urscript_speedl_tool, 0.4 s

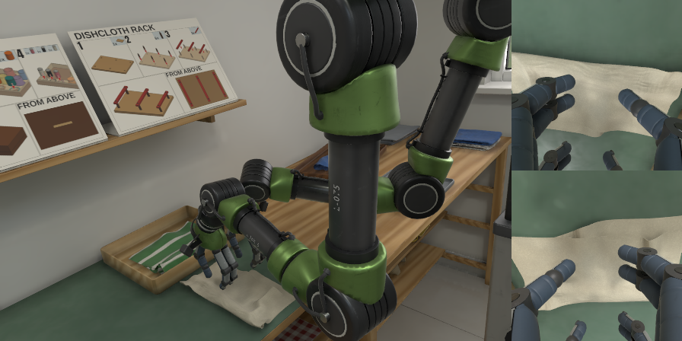R -89 557 881, 0 100 0, 72 0 -69, 45, tips 0 -32 146, 12 31 147, -12 31 147. L -161 558 808, 0 100 0, -74 0 67, 46, tips 0 32 146, 12 -31 147, -12 -31 147. Base. Camera 635, -4 35 94, 99 12 0

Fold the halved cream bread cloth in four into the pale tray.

speedl(in_tool([-0.002, -0.001, 0.082, 0.00, 0.00, 0.00]), a=5) # right
rq_move(164) # right
set_thumb([0.000, 0.000, 0.000]) # right
set_index([0.000, 0.000, 0.000]) # right
set_middle([0.000, 0.000, 0.000]) # right
speedl(in_tool([-0.005, 0.001, 0.082, 0.01, 0.00, 0.03]), a=5) # left
rq_move(162) # left
set_thumb([0.000, 0.000, 0.000]) # left
set_index([0.000, 0.000, 0.000]) # left
set_middle([0.000, 0.000, 0.000]) # left
set_base([0.000, 0.000, 0.000])
